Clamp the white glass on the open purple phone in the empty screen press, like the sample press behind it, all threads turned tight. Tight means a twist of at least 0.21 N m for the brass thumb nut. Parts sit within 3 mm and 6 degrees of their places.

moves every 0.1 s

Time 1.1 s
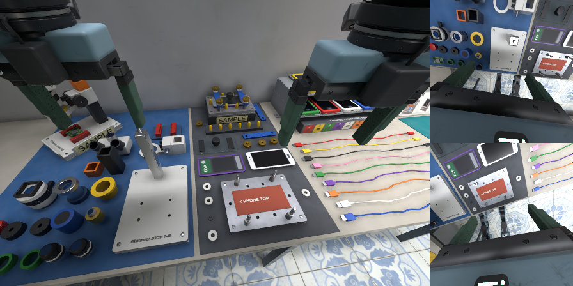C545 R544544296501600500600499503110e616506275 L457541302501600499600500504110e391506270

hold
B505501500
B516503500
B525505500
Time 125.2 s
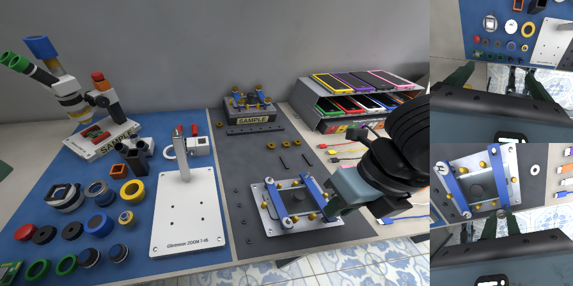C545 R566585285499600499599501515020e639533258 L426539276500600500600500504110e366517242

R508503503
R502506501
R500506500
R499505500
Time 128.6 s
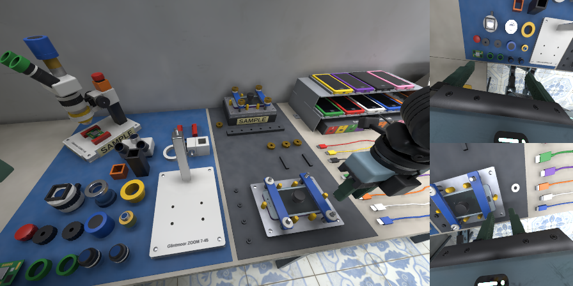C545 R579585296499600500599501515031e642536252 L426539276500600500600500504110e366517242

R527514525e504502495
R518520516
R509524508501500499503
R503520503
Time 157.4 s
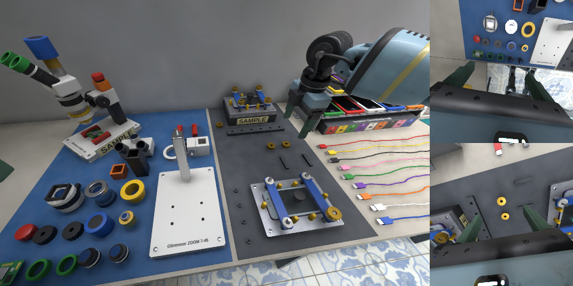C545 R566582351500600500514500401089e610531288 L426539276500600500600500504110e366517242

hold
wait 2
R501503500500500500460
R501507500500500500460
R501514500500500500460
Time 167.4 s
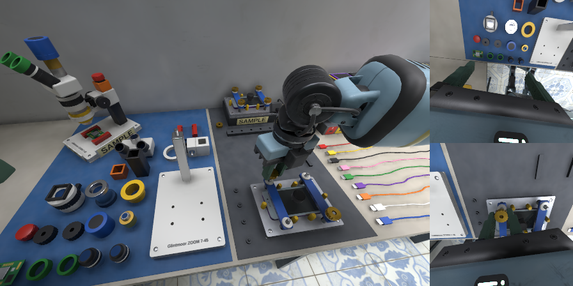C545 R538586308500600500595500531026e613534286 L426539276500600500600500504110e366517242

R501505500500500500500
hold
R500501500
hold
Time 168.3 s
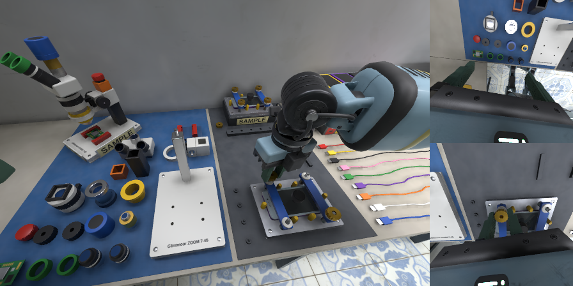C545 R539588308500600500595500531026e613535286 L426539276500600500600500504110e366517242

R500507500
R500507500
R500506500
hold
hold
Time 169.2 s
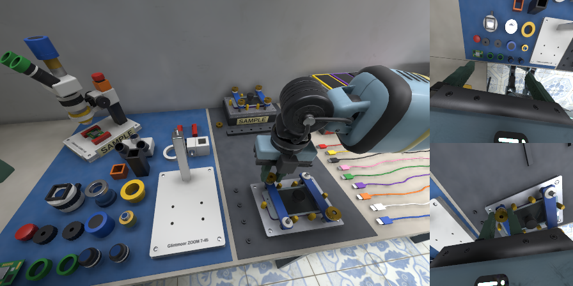C545 R539590308500600500599500485026e613534286 L426539276500600500600500504110e366517242

R500503500500555501500
R500503500500535500500
hold
hold
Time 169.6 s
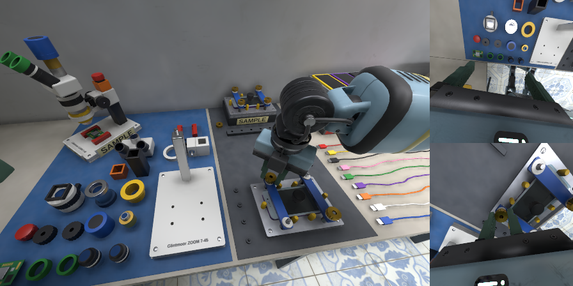C545 R539590308500600500584500446026e613535286 L426539276500600500600500504110e366517242

hold
R500503500500501500510
hold
R500502500
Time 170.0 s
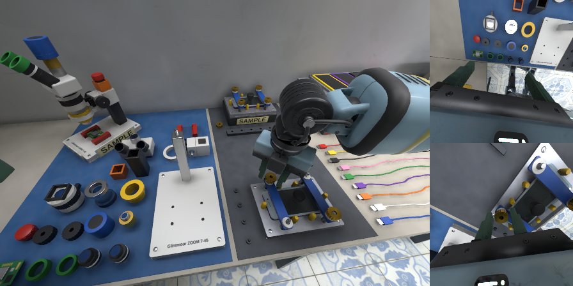C545 R539591308500600500584500446036e613535286 L426539276500600500600500504110e366517242

hold
R499500501
R496500503
R494500500
R492500493e495496503
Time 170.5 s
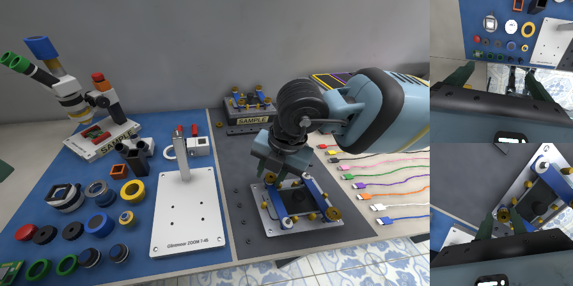C545 R538591308501600500584500446036e611535287 L426539276500600500600500504110e366517242

R489499490
R485499494
R483499500
R484499507
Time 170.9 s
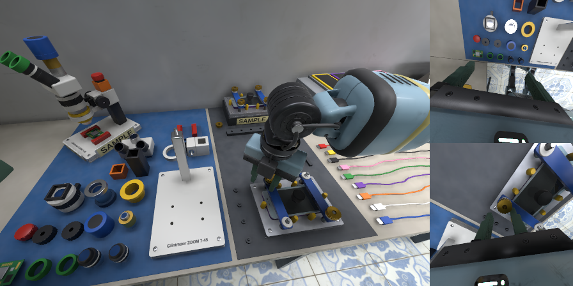C545 R532591305501600500584499446036e607534290 L426539276500600500600500504110e366517242

R488499512
R492499513
R498499515
R504499516
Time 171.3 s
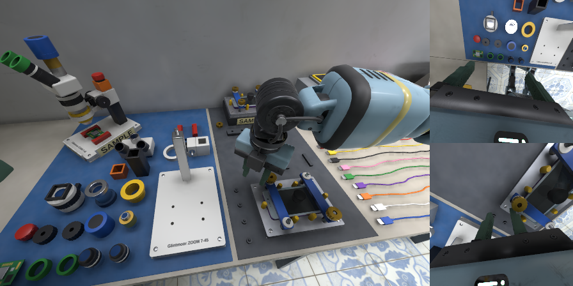C545 R528591310500600500584500446035e604534292 L426539276500600500600500504110e366517242

R509499515
R511499514
R513499510
R515499506
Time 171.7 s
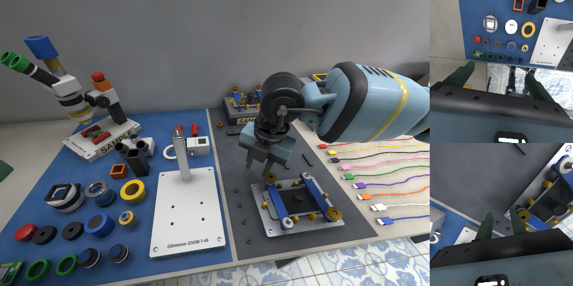C545 R532591316500600500584501446035e605535291 L426539276500600500600500504110e366517242

R516499500
R516499493
R513499489
R508499486e511496493
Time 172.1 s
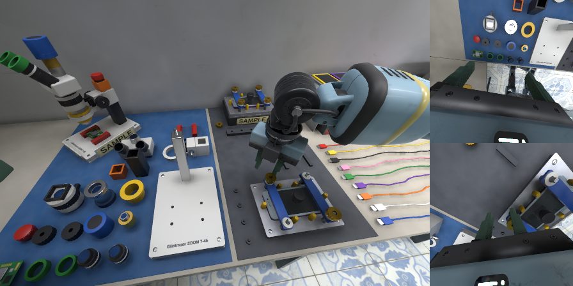C545 R538591315500600501584501446036e610535287 L426539276500600500600500504110e366517241

R501499483
R494499483
R490499485
R489499486
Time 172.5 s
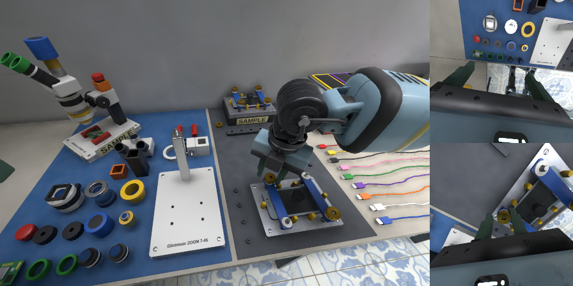C545 R538591309501600500584500446036e611534287 L426539276500600500600500504110e366517242

R488499489
R485499494
R484499500
R484499506
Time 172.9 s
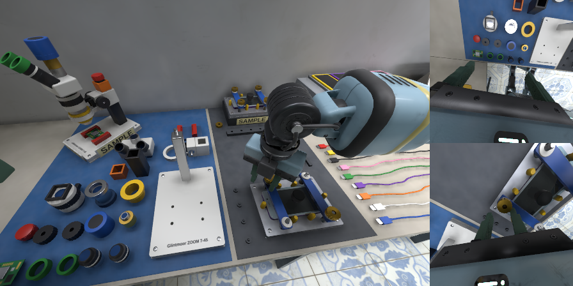C545 R533591305501600500584499446036e607535290 L426539276500600500600500504110e366517242

R487499511
R492499514
R498500515
R505500516
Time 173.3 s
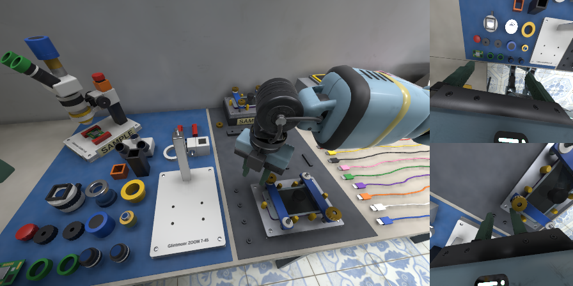C545 R529591310500600500584500446035e604535292 L426539276500600500600500504110e366517242

R509499515
R511499514
R513499510
R515500506
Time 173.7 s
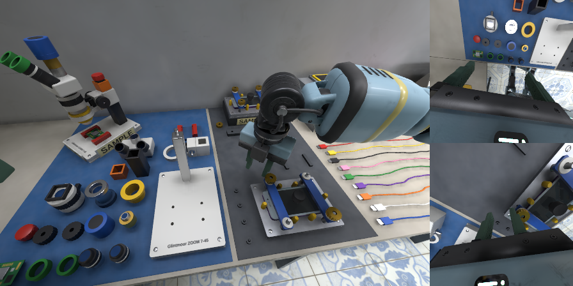C545 R532591316500600500584501446035e605535291 L426539276500600500600500504110e366517242

R516500500e512496493
R516500493
R513500489
R508500485
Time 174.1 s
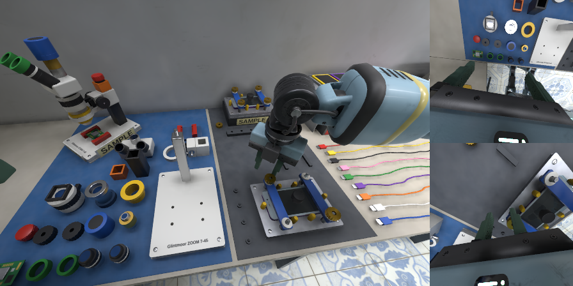C545 R538591315500600501584501446036e610535288 L426540276500600500600500504110e366517241

R502500483
R494499483
R490499484
R489499486
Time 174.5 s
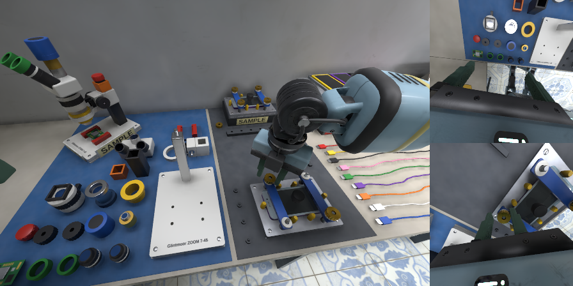C545 R538592309501600500584500446036e611535287 L426540276500600500600500504110e366517242

R488499489
R485500494
R483499500
R483499506
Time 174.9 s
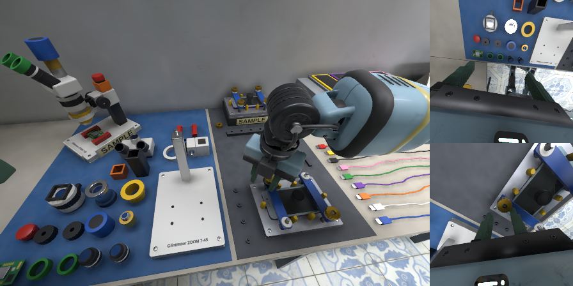C545 R532592306501600500584499446036e607535290 L426539276500600500600500504110e366517242

R488499511
R493500513
R495500509
R494500499
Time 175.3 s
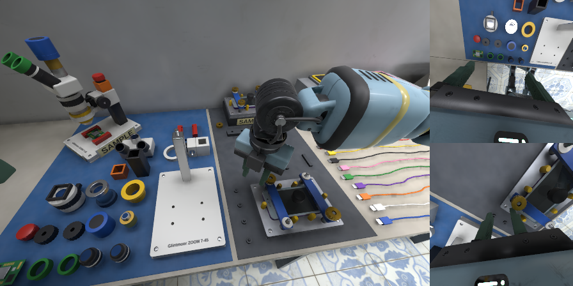C545 R528591310500600500584500445036e603535292 L426540276500600500600500504110e366517242

R499500489
R511500485
R520500489e520496489
R522500495
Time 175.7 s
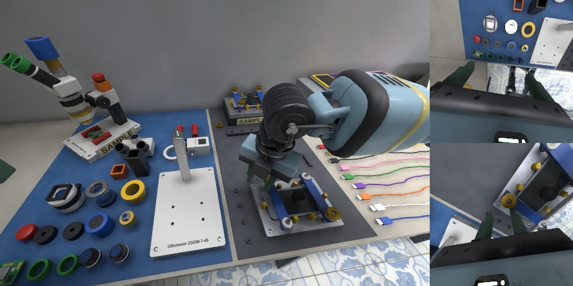C545 R531591305500600500584500446036e608534289 L426539276500600500600500504110e366517242

R519500503
R515500510
R510500511
R504500506
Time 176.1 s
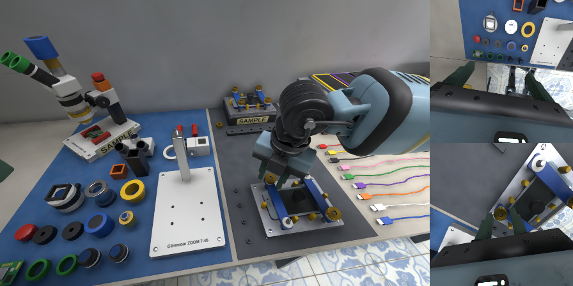C545 R539591307500600500584500446036e613534286 L426539276500600500600500504110e366517242

hold
hold
R500500500500476500500
R500500500500455500478
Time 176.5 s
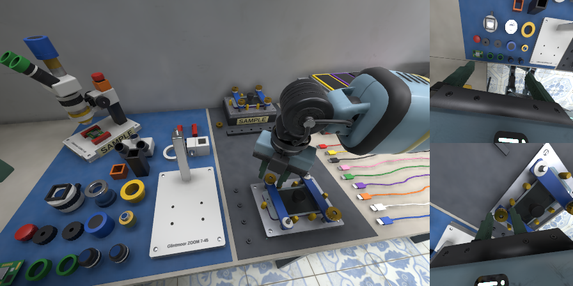C545 R539591308500600500591500459036e613535286 L426539276500600500600500504110e366517242

R500500500500466500500
hold
R500500500500498500500
R500500500500502500500
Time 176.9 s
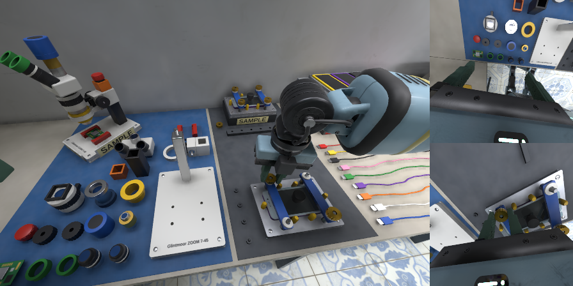C545 R539591308500600500599500488026e613536286 L426539276500600500600500504110e366517242

R500500500500521500500e499495500
R500500500500542500500
R500500500500552500500
R500500500500553500500
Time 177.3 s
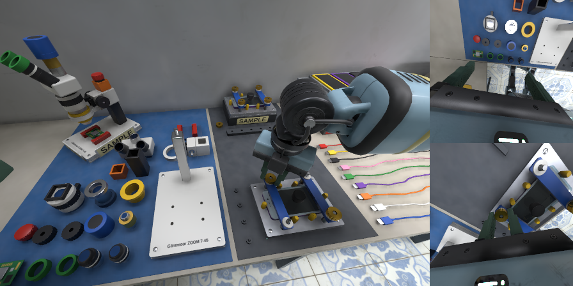C545 R539591308500600500580500440026e613534286 L426539276500600500600500504110e366517242

R500500500499554500500e499495500
R500500500499554500500
R500500500499554500500
R500500500499554500500
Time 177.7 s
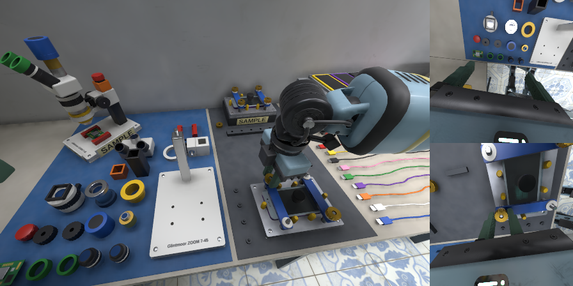C545 R539591308500600500511500401026e613533286 L426539276500600500600500504110e366517242

R500500500499555500500e500498500
R500500500499554501500
R500500500499554501500e501496499
R500500500499554501500
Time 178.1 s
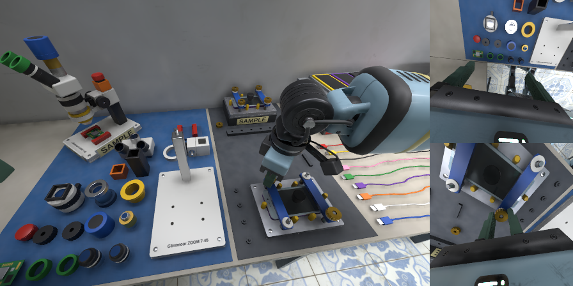C545 R539591308500600501434501425026e613532286 L426539276500600500600500504110e366517242

R500500500499554501500
R500500500499553501500e500496500
R500500500499547500500
R500500500500539500500
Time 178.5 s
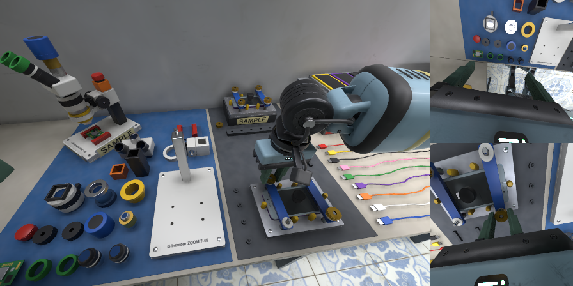C545 R539591308500600500400500491026e613531286 L426539276500600500600500504110e366517242

R500500500500530500500
R500500500500521500500
R500500500500512500500
hold
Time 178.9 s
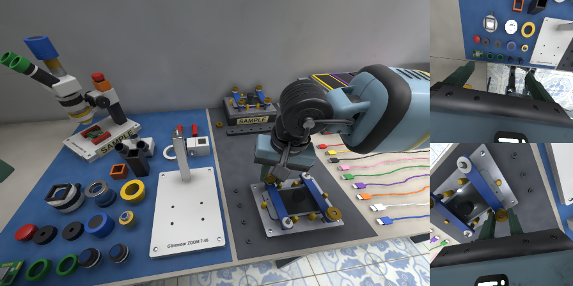C545 R539591308500600500403500523027e613531286 L426539276500600500600500504110e366517242

hold
R500500500500501500510
R500500500500501500507
hold
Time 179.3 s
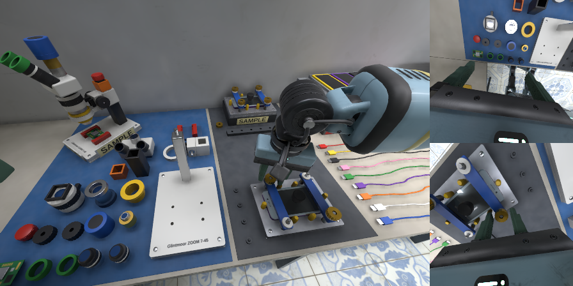C545 R539591308500600500403500524034e613531286 L426539276500600500600500504110e366517242

hold
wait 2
R500493500
R501486502500499500500
R503484510500491500500
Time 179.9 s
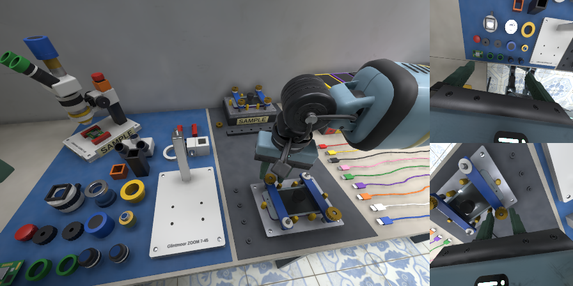C545 R539588308500600501403500523033e613529286 L426539276500600500600500504110e366517242

R506486518500481500503
R510492529500471500500e500499500
R513497537500463500500e497500502
R513500540500459500500
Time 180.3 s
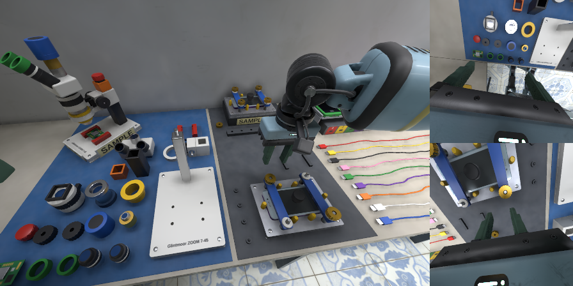C545 R542584318500600500401500490036e612529286 L426539276500600500600500504110e366517242

R513501540501459500500
R513501540501459500503
R514503541501459500500
R514506541501459500500
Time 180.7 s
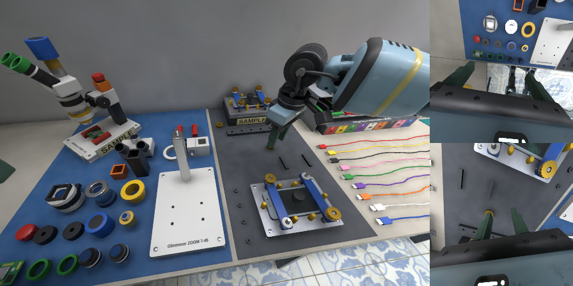C545 R548585336500600500425500434039e608532289 L426539276500600500600500504110e366517242

R511512533501465500500
R507520522501476500500
R504522512501487500500
R501517505
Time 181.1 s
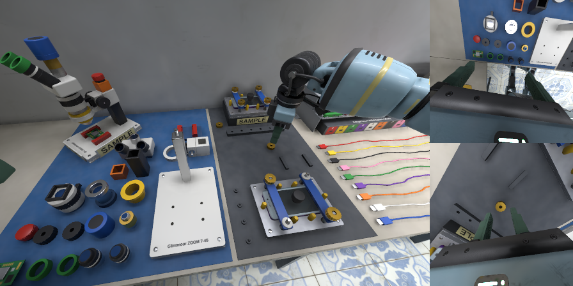C545 R552591349500600500461499408039e604537291 L426539276500600500600500504110e366517242

R500509501
hold
hold
hold
hold
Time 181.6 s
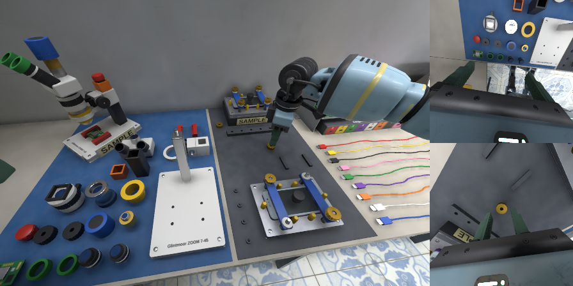C545 R552595349500600500463500407039e604538292 L426539276500600500600500504110e366517242

R499504500
R499509500500499499500
R500516500
R500520500500500500500e499505501
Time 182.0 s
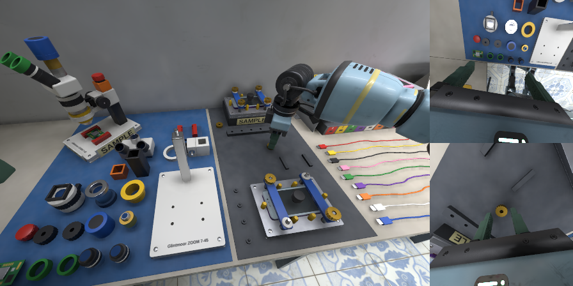C545 R552600349501600500464500407039e604540292 L426539276500600500600500504110e366517242

R500517500
R500511500
hold
R500502500
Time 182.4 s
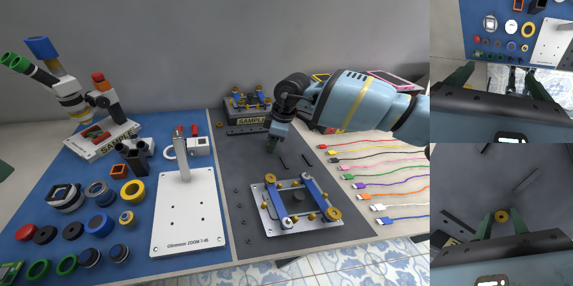C545 R552604349500600500463500407039e603541292 L426539276500600500600500504110e366517242

hold
R500500500500500500475
hold
hold
hold
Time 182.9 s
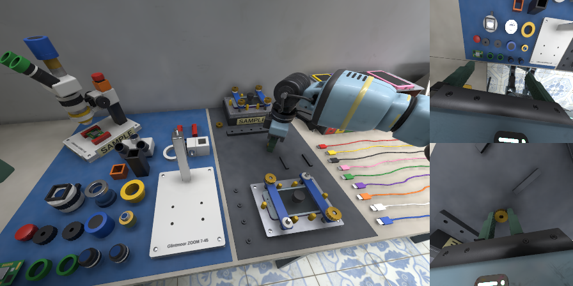C545 R552604349500600500463500407026e603541292 L426539276500600500600500504110e366517242

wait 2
R500495500
R500488499500499500500
R499479492500493500500
R498471484500484500500
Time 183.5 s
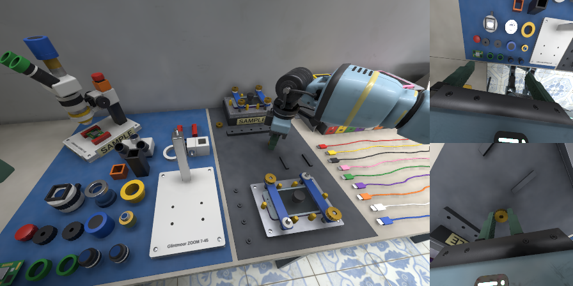C545 R552599348500600500468500405026e605539291 L426539276500600500600500504110e366517242

R496467472500473500500
R494469461500463500500
R493477456500457500500
R493485454499455499500
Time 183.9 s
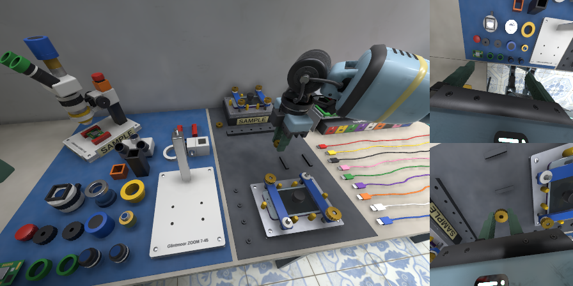C545 R550587335500600501510501401026e612534287 L426539276500600500600500504110e366517242

R493494452499454499500e515494489
R493499452499454500500
R493500452499454500500
R493501452499454500500
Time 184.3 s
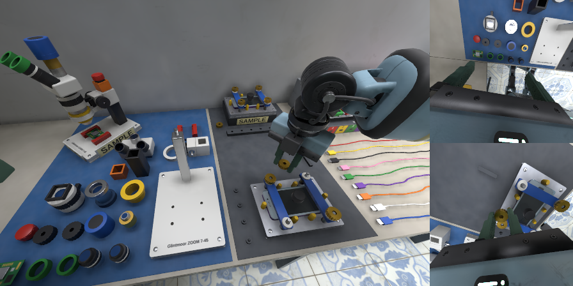C545 R547584311500600500578500437026e618533282 L426539276500600500600500504110e366517242

R493501452500453500500
R493501453500454500500e505499496
R493501455499457500500e502496498
R494500460499461500500
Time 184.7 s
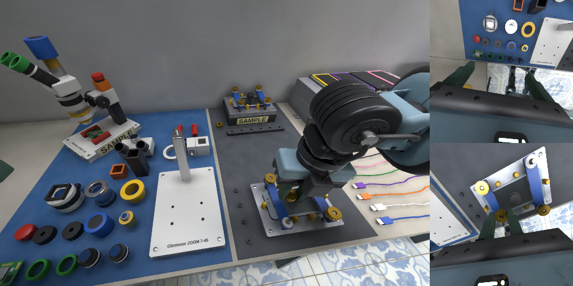C545 R544584291500600501600500502026e620532280 L426539276500600500600500504110e366517242

R496500471499472500500
R497501483500483500500
R498504492500492500500
R499506498
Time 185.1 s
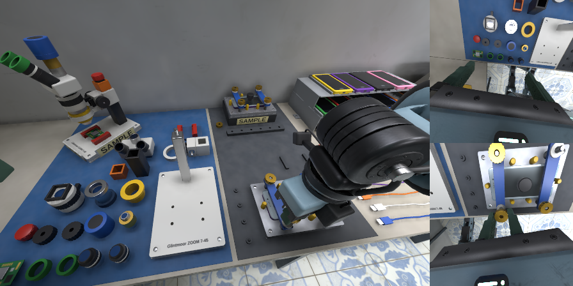C545 R543585282500600500595500532026e620533281 L426539276500600500600500504110e366517242

R500506500
R500505500
R500503500
hold
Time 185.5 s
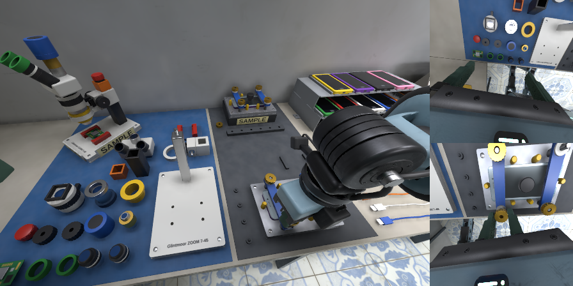C545 R543587282500600500595500532026e620534281 L426539276500600500600500504110e366517242

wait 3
R500501501
R500502501
R500505501
R500507500
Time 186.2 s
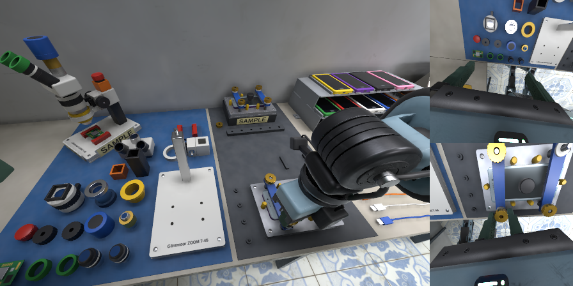C545 R543588282500600500595500531026e620535281 L426539276500600500600500504110e366517242

R500507500
R500506500
hold
hold
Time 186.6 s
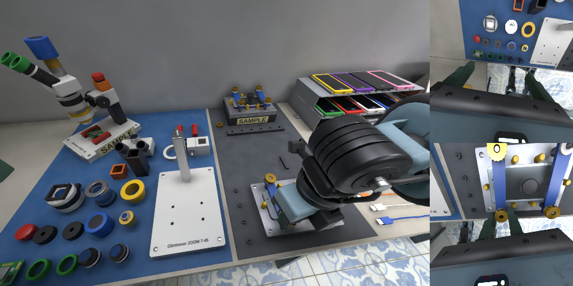C545 R542590282500600500595500531026e620536281 L426539276500600500600500504110e366517242

R501502500500525499500
R500502500500549500500e499495500
R500502500500558500500
R500502500499555500500
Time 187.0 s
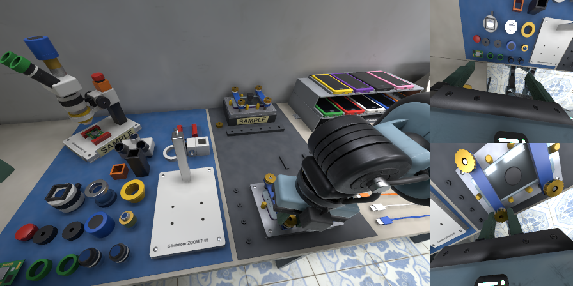C545 R542590282500600500597500474026e620535281 L426539276500600500600500504110e366517242

R500502500499534500500
R500502500500512500500
hold
hold
